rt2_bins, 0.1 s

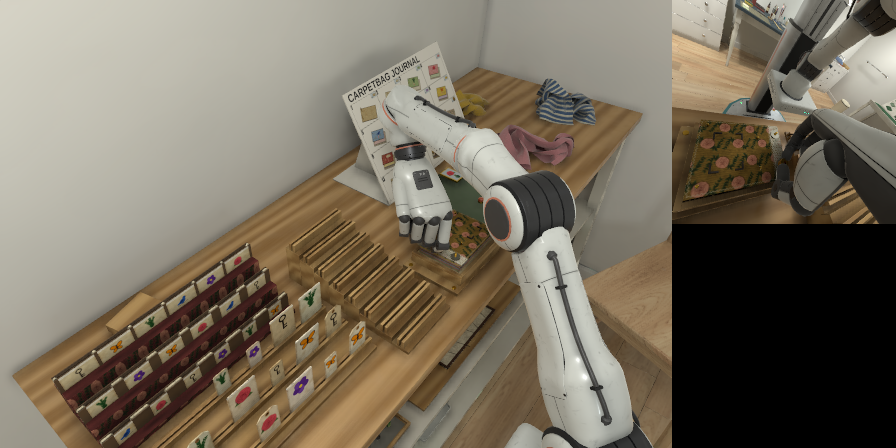R 513 -267 865, -1 -1 -100, -82 57 0, 0, tips 25 51 154, 26 82 156, 9 64 89, -14 60 80, -31 59 72. Base. Camera 92 474 1634, 52 -56 -65, -75 -66 -3

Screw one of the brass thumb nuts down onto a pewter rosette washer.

0 128 128 128 129 127 99 255 128 128 128 128 128 128 128 128 128 128 128 128 128 128 128 128 128 128
